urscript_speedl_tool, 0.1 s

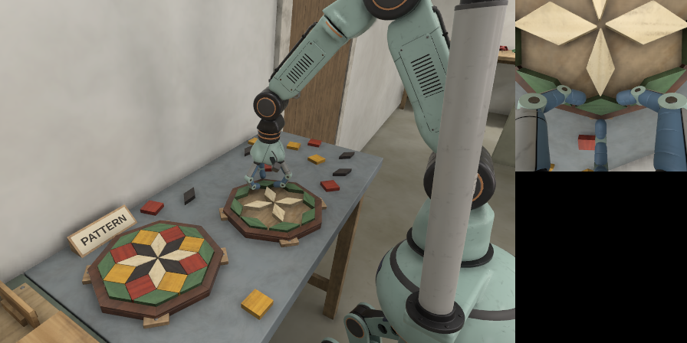R 39 501 815, -1 100 7, -95 -3 30, 48, tips 0 -32 133, 28 16 133, -28 16 133. Base. Camera 525, 2 49 87, 100 -3 0

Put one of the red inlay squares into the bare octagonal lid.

speedl(in_tool([-0.042, 0.017, -0.053, 0.04, 0.05, -0.09]), a=5)
rq_move(169)
set_thumb([0.000, 0.000, 0.000])
set_index([0.000, 0.000, 0.000])
set_middle([0.000, 0.000, 0.000])
set_base([0.000, 0.000, 0.00])
